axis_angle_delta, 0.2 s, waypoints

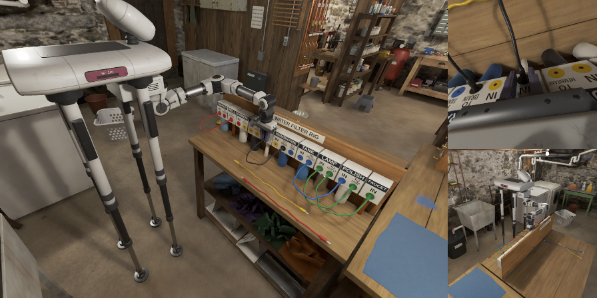R 618 -454 1005, 14 -1 -99, 2 100 0, 24. Base. Camera -216 -997 1625, 56 58 -59, 74 -67 4

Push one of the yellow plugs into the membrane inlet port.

position: -1.0 0.0 1.8; rotation: 0.00 0.00 1.00 2.5
base: 0.0 0.0 0.0
